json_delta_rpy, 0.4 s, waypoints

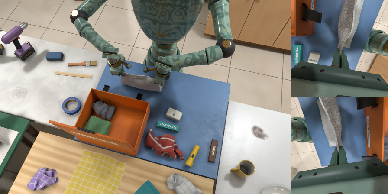R 428 -155 159, -11 17 -98, 99 0 -11, 3. L 430 54 162, -11 -15 -98, -99 0 12, 3. Base. Camera 1169 197 1368, -46 -14 -88, -25 97 -2

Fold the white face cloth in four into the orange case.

{"right": {"position": {"x": 22.6, "y": 0.3, "z": -25.9}, "rotation": {"roll": 0.1, "pitch": -4.6, "yaw": 0.0}, "grip": 0.00}, "left": {"position": {"x": 23.1, "y": 0.0, "z": -25.8}, "rotation": {"roll": 0.2, "pitch": -5.2, "yaw": 0.0}, "grip": 0.00}}
